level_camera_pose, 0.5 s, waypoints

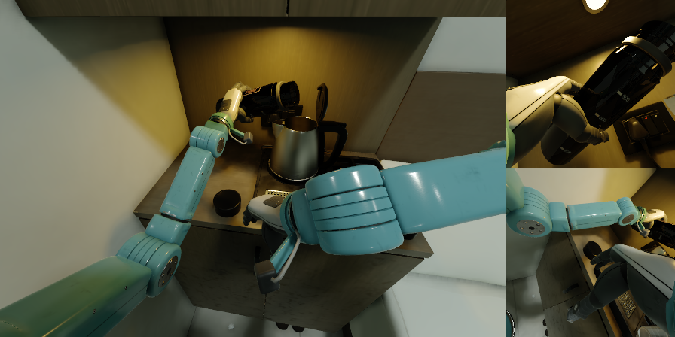R 18 335 191, -5 100 -4, -46 2 89, 96, tips 15 -11 123, 21 104 125, 4 104 126. L -11 229 598, 48 41 77, 9 85 -51, 70, tips 14 -4 124, 21 -89 125, 4 -90 125. Camera 430, 0 63 77, 100 0 0
R504584298495600496454502589096t500500500i500500500m500500500 L497557400548541577509585449070t500500500i500500500m500500500

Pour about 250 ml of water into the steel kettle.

R504584297 L497557399548541577509586449055t504453490i499525498m500517498
